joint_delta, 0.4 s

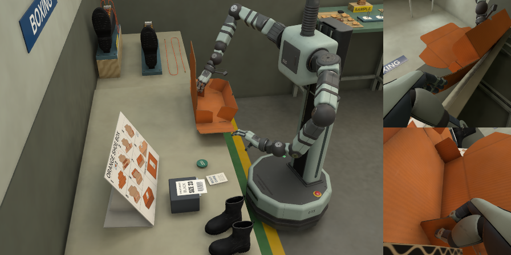R joints 124 65 14 115 -6 12 -107, 487 -293 823, 33 -8 -94, 70 69 19, 0, tips 13 32 104, 18 41 105, 4 42 104, -10 42 102. L joints 75 54 33 93 -60 -16 -105, 459 170 789, 43 -60 -67, -39 55 -74, 81, tips 13 11 103, 17 -88 105, 3 -88 105, -11 -90 103. Torso joints 697. Base. Camera 1150 1420 1890, -27 -77 -58, -94 34 -1

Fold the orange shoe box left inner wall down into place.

R490498502496495498501500t506525488i498482491m500495497r501497498 L581539492679567635409499t500499500i500499500m500498500r500500500 T501 B500500500
